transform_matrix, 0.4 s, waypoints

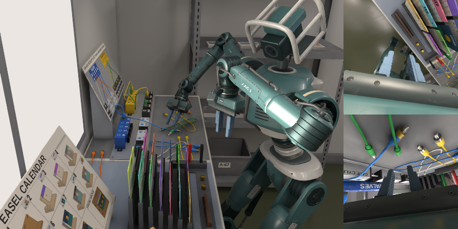R 315 -441 65, 51 44 -74, -66 75 -1, 29. L 331 165 322, 0 1 -100, 35 -94 -1, 32. Base. Camera 785 1030 807, -28 -87 -41, -95 30 2
right matrix: -0.546 -0.662 0.513 0.315 -0.495 0.749 0.440 -0.441 -0.676 -0.014 -0.737 0.065; gripper: 0.029
left matrix: 0.939 0.345 0.001 0.331 0.345 -0.939 0.006 0.165 0.003 -0.006 -1.000 0.322; gripper: 0.032
base: 0.000 0.000 0.000

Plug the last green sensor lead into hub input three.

right matrix: -0.665 -0.634 0.395 0.310 -0.550 0.773 0.315 -0.440 -0.505 -0.008 -0.863 0.021
left matrix: 0.939 0.345 0.001 0.331 0.345 -0.939 0.007 0.165 0.003 -0.006 -1.000 0.322
